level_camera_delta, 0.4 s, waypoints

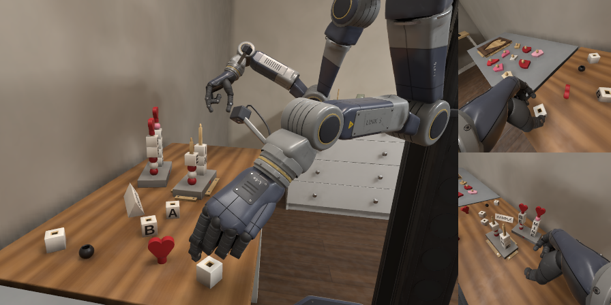R -29 119 938, 10 91 -39, -97 0 -24, 27, tips 15 18 124, 15 76 125, 6 43 74, -10 41 66, -22 39 60. L -21 254 368, -31 92 23, 61 0 80, 27, tips 15 -17 124, 15 -76 125, 6 -43 74, -10 -40 66, -21 -39 59. Base. Camera 321, 1 28 96, 100 -2 0

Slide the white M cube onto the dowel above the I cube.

R500500500500500500499t500499500i500500500m500501500r500500499l501500500 L499544500500501500499t500500500m500500500l500500499 B500500500
